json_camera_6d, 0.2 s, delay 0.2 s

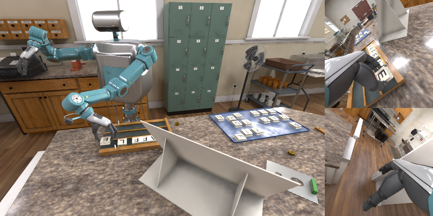R -766 -224 895, 0 88 48, -36 45 -82, 96, tips 15 -12 123, 21 106 124, 4 106 125. L -276 149 725, 4 93 37, -98 11 -15, 39, tips 15 -20 124, 22 -74 126, 4 -74 125. Base. Camera 542, -1 -88 -48
{"right": {"position": [-0.766, -0.224, 0.895], "rotation": [0.934, 0.167, -0.317, -0.358, 0.446, -0.820], "gripper": 0.096, "thumb": [0.015, -0.012, 0.123], "index": [0.021, 0.106, 0.124], "middle": [0.004, 0.106, 0.125]}, "left": {"position": [-0.276, 0.149, 0.725], "rotation": [0.174, 0.356, -0.918, -0.984, 0.105, -0.146], "gripper": 0.039, "thumb": [0.015, -0.020, 0.124], "index": [0.022, -0.074, 0.126], "middle": [0.004, -0.074, 0.125]}, "base": [0.000, 0.000, 0.000]}

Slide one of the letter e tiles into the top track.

{"right": {"position": [-0.766, -0.224, 0.895], "rotation": [0.934, 0.167, -0.317, -0.359, 0.446, -0.820], "gripper": 0.096, "thumb": [0.015, -0.012, 0.123], "index": [0.021, 0.106, 0.124], "middle": [0.004, 0.106, 0.125]}, "left": {"position": [-0.276, 0.166, 0.736], "rotation": [0.188, 0.368, -0.911, -0.981, 0.112, -0.157], "gripper": 0.024, "thumb": [0.016, -0.031, 0.122], "index": [0.021, -0.066, 0.124], "middle": [0.004, -0.070, 0.124]}, "base": [0.000, 0.000, 0.000]}
